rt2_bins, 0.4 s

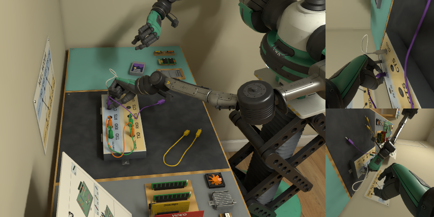R 477 -344 1020, 82 -3 -58, 3 100 -1, 14, tips 15 27 124, 15 68 126, 6 43 74, -10 40 66, -21 39 59. L 618 -199 875, 76 4 -65, -6 100 -2, 2, tips 12 -37 123, 16 -62 126, 7 -45 62, -10 -43 56, -22 -41 51. Base. Camera 842 733 1629, -33 -71 -63, -93 37 7

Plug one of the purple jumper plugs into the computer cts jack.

0 128 128 128 128 128 128 218 128 128 128 128 128 128 128 128 128 128 128 128 128 128 128 94 141 147 122 143 133 219 130 135 129 127 122 127 128 129 133 128 129 133 128 129 132 128 128 128
